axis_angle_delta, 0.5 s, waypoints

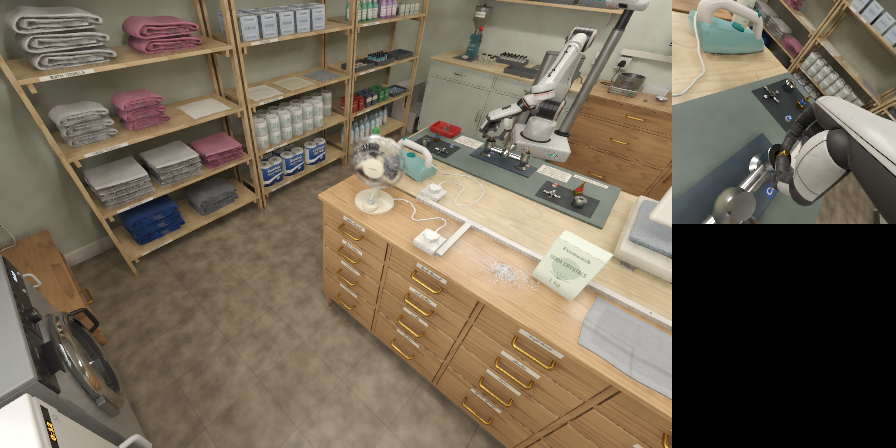R 507 -274 958, 0 0 -100, -1 -100 0, 0, tips 25 51 154, 26 80 156, 9 64 89, -14 60 80, -31 59 72. Base. Camera 2167 -426 1662, -69 -29 -66, -40 91 2

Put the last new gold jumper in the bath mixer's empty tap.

position: 0.0 0.0 -0.1; gripper: 2.3; thumb: -0.2 -1.8 0.1; index: -0.3 2.1 0.0; middle: 0.0 -0.1 0.8; ring: 0.0 -0.2 0.9; little: 0.1 -0.2 0.5
base: 0.0 0.0 0.0
